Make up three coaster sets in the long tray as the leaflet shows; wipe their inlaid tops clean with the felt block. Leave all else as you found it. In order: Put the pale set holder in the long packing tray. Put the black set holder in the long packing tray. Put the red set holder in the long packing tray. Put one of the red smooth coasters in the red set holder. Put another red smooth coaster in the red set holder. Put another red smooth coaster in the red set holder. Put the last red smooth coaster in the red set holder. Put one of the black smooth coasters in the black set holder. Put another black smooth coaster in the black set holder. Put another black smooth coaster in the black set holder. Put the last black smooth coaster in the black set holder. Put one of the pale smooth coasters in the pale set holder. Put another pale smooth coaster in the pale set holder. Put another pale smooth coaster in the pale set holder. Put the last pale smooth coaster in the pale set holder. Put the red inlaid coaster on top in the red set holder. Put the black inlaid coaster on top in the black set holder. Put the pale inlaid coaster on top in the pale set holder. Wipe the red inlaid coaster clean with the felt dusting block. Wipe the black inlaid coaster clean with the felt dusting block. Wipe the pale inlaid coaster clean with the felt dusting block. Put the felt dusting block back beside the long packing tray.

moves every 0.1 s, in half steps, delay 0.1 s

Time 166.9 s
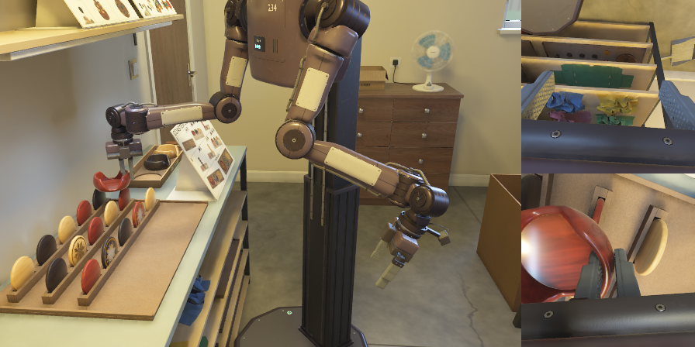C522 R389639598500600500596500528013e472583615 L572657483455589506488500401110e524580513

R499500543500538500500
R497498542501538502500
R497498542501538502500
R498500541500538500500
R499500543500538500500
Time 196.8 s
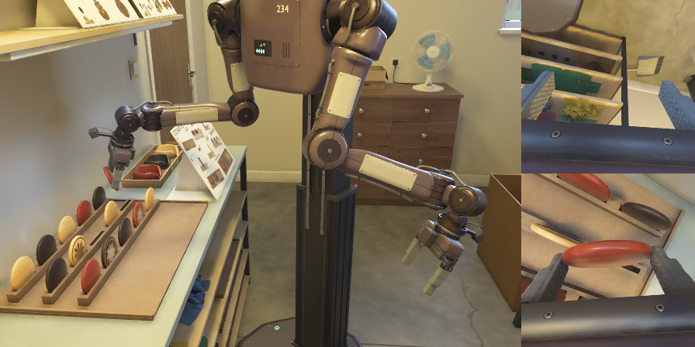C522 R380634586465593507456477587086e487583606 L593657476455589494512500401110e540580493

R508504588516472480500
R508506590518472480500
R506508591518474480500
R504510591518474480500
R504514591516472480500
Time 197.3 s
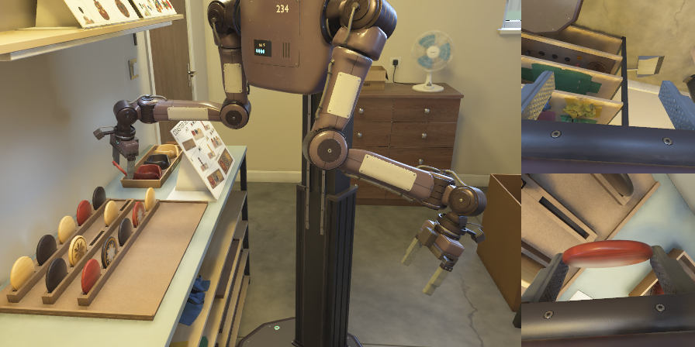C522 R382637610481597515431476568086e482584603 L593657476455589494512500401110e540580493

R506518591516472480500
R508520588518474480500
R506520591518474480500
R506518591516472480500
R506518591516472480500
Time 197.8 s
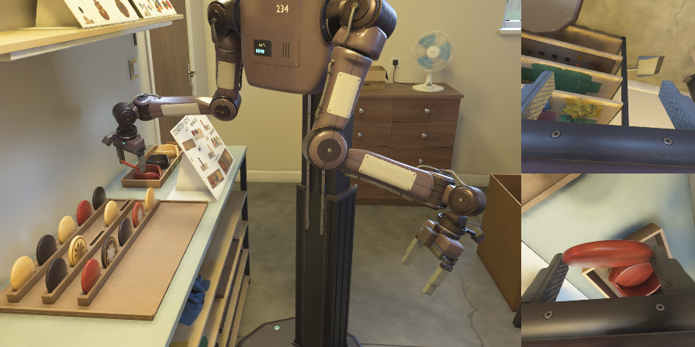C522 R382643636495596528412482543086e473580614 L593657476455589494512500401110e540580493

R506518591518472482500
R506516589518472482500
R507514585516474482500
R505512579514476482500
R505508558510482488500
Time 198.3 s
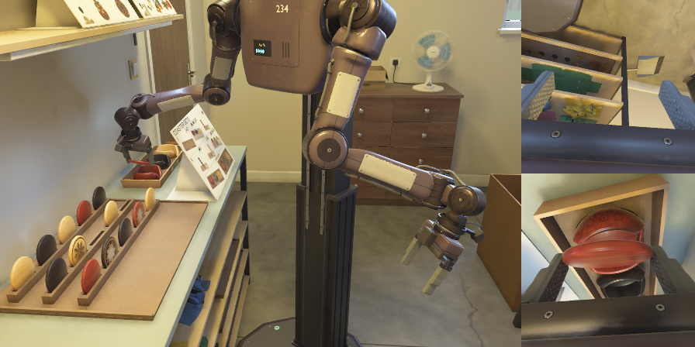C522 R383648660503590543401495517086e465571629 L593657476455589494512500401110e540580493

R504504536506490492500
R504500516
R503498503502498500500
hold
hold
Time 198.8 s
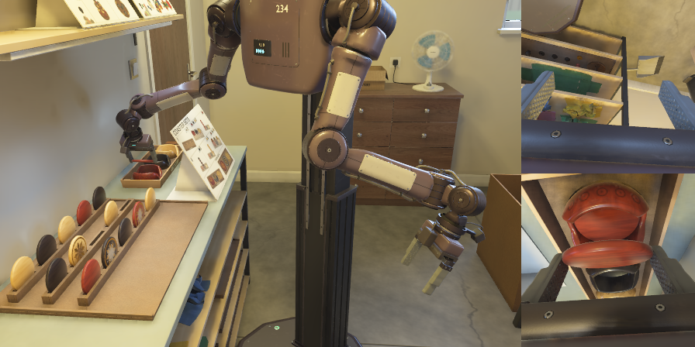C522 R383649667504588547400500509086e461567634 L593657476455589494512500401110e540580493

hold
hold
hold
R503496497
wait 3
R504508509
R504522520
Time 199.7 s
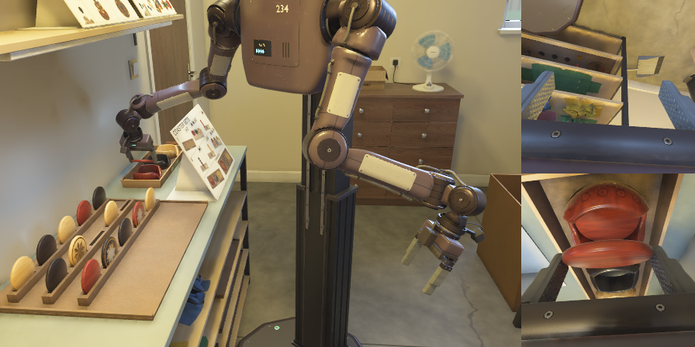C522 R383649667504588547400500509086e461567634 L593657476455589494512500401110e540580493

R506542525
R506556525
R504552518
R502540508
R503524503
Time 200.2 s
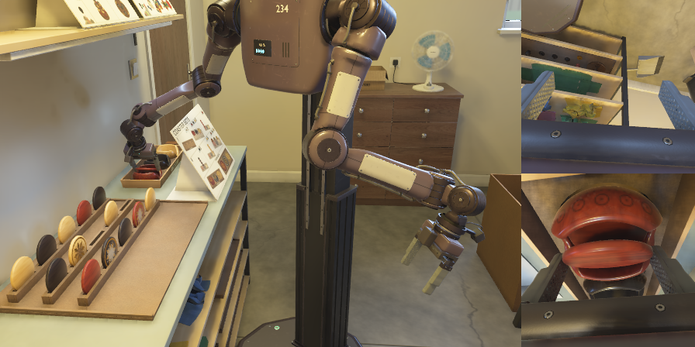C522 R384661673505588547400500509086e455565632 L593656476455589494512500401110e540580493

R504514501498500500510
hold
hold
hold
hold
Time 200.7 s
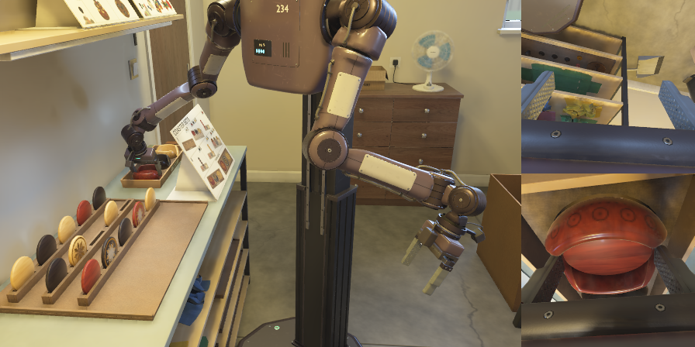C522 R384665673505588547400500509097e452565631 L593657476455589494512500401110e540580493

R504498499
R504498499
hold
hold
R502484500
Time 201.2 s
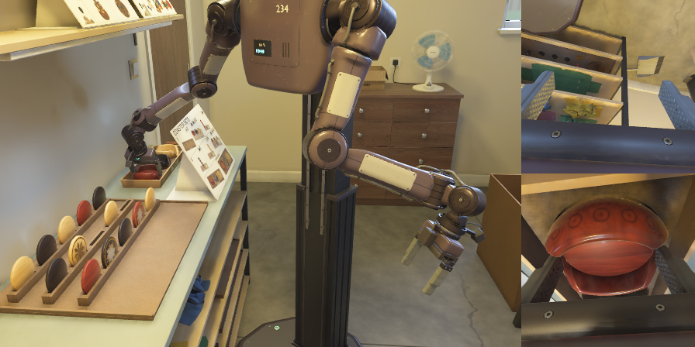C522 R384665673504588547400500509097e452565631 L593657476455589494512500401110e540580493

R502468498
R501448487497504503500
R500434473494510508505
R497444451490518512500
R495468433487526517500
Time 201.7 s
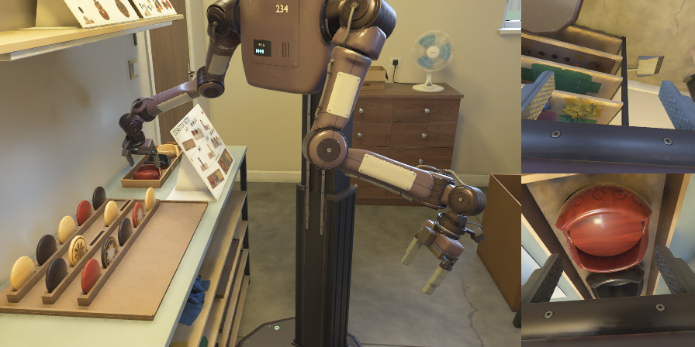C522 R384653669503590543401496514097e459566634 L593657476455589494512500401110e540580493

R491480424484530518500
R489482423484530518500e524540450
R491482422484530520500
R493482424484530520500
R491480424484528520500
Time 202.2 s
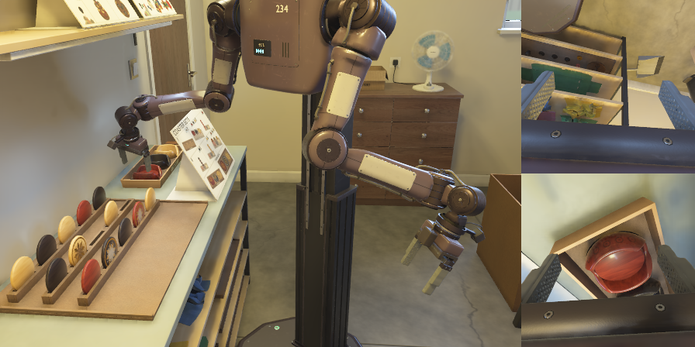C522 R381648648496596529411484543102e467575623 L593657476455589494512500401110e540580493

R489478425484528520500
R491476424484530520500
R491478424484528518500
R490482426484528518500
R490484426484528520500
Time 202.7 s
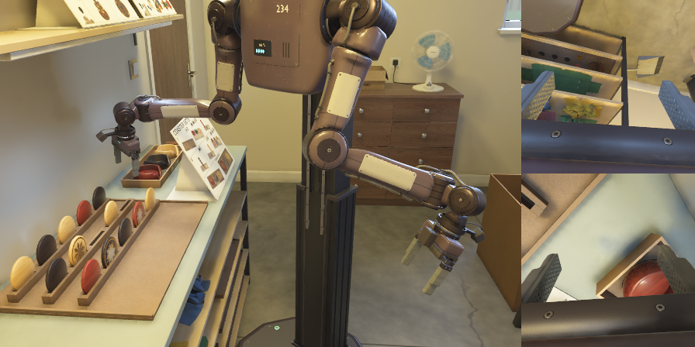C522 R378642627485597517430478568102e473582609 L593657476455589494512500401110e540580493

R490488426484528520500
R490494426484528520500
R490498426484530520500
R490500426484530520500
R490500426484528520500
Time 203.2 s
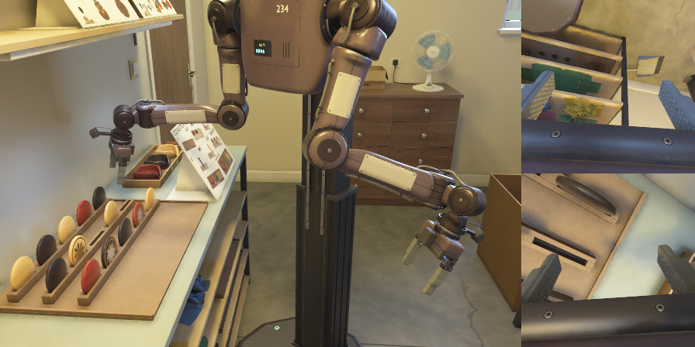C522 R375640606470595508457479588102e480585601 L593657476455589494512500401110e540580493

R490502428484528520500
R488502429484528520500
R490502428484528520500
R490500426484528520500
R490500428484528520500
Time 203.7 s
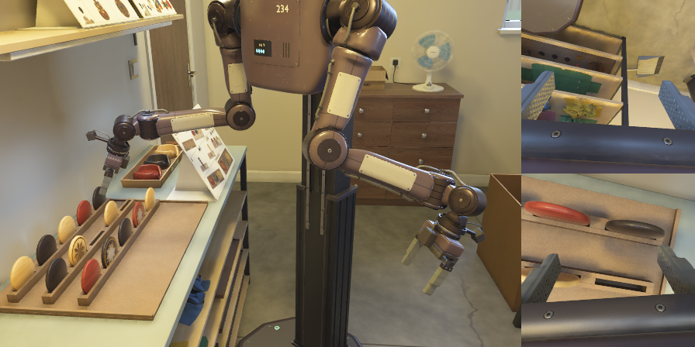C522 R371641586455589504486488598102e485585599 L593657476455589494512500401110e540580493

R489500435486526518500
R491500443487522515500
R493500459490516512500
R497500476495510507500
hold
